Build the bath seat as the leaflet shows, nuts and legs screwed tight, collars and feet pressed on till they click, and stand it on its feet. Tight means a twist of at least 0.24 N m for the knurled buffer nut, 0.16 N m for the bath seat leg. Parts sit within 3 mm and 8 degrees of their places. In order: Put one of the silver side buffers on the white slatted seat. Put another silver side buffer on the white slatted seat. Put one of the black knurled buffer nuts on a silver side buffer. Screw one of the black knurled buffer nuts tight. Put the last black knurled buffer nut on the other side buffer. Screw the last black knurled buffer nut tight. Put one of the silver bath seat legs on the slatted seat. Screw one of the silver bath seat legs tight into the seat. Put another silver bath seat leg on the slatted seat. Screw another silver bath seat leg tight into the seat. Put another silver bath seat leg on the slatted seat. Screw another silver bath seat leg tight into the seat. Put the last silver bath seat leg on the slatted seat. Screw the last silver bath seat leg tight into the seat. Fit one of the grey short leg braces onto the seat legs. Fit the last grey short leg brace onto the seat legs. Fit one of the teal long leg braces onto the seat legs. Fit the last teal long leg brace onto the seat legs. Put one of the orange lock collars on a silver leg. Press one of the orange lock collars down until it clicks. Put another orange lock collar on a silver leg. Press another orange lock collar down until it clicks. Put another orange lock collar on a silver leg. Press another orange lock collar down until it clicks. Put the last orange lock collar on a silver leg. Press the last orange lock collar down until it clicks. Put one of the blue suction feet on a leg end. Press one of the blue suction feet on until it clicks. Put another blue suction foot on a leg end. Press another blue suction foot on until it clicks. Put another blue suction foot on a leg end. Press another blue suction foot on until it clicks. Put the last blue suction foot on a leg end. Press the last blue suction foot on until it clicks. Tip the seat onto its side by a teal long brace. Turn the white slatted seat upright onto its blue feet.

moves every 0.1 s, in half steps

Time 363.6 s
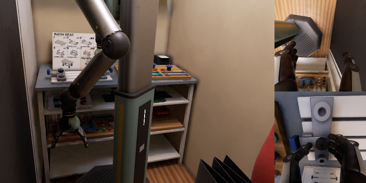C521 R439610649500600500413500451045t500468645i523530646m500531647r477530647e505509661 L428658481499600498404498471126t500576645i523426647m500426647r477426647e481534450

R500498500498398498500
R498498498498400498500
R498498498500422500500
R500498498500462500500
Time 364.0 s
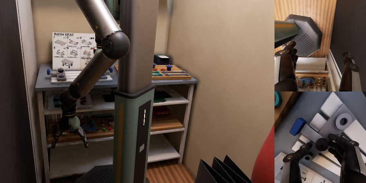C521 R438610649500600500459500409045t500468645i523530646m500531647r477530647e504508662 L428658481499600498404498471126t500576645i523426647m500426647r477426647e481534450

hold
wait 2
Rt500502500i500499500m500498500r500498500
Rt500505500i500495500m500495500r500495500
Rt500509500i500492500m500492500r500491500
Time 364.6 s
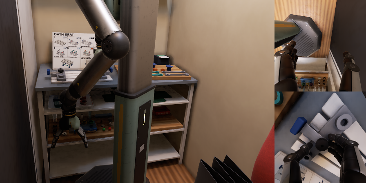C521 R438610649500600499460500409041t500470645i523528646m500529647r477528647e504508662 L428658481499600498404498471126t500576645i523426647m500426647r477426647e481534450

Rt500511500i500489500m500500499r500489500
Rt500512500i500489500m500501500r500488500
Rt500501499i500501500m500497499r500500499
Rt500507497i500499499m500492499r500499499
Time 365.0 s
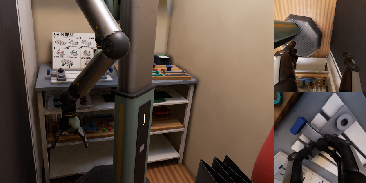C521 R438610649500600499460500409033t500479645i523520646m500529647r477519646e504508662 L428658481499600498404498471126t500576645i523426647m500426647r477426647e481534450

Rt500514493i500496497m500486497r500496497
Rt500517492i500493497m500486497r500493497
R502498500502512500500t500510496i500497499m500490498r500497499
R502498498502526500500t500511496i500498500m500486497r500497500
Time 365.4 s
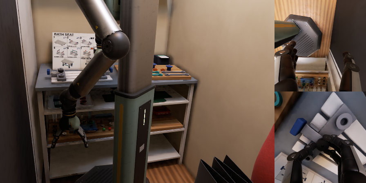C521 R438610649500600500454500411030t500481643i523516644m500529647r477515644e504508662 L428658481499600498404498471126t500576645i523426647m500426647r477426647e481534450

R501498496500532500500t500513496i500497500m500483497r500497500
R502498498500532502500t500516494i500496499m500482496r500495499
R502498498502530500500t500519492i500495498m500481495r500494498
R500498498502530500500t500521490i500495498m500478494
